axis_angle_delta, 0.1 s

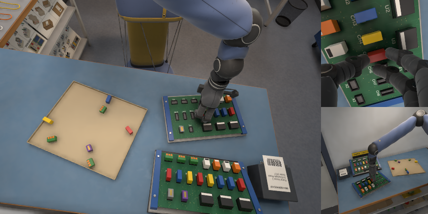R 733 140 53, 8 0 -100, 94 -32 8, 14, tips 0 -19 175, 15 27 179, -15 8 173. Camera 986 -111 657, -42 13 -90, 12 99 9

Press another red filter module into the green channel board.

position: 0.1 0.0 0.3; rotation: -0.17 -0.98 0.14 0.1; gripper: 0.0; thumb: 0.0 1.8 -0.7; index: 0.0 -2.3 -0.7; middle: 0.0 -0.2 0.0
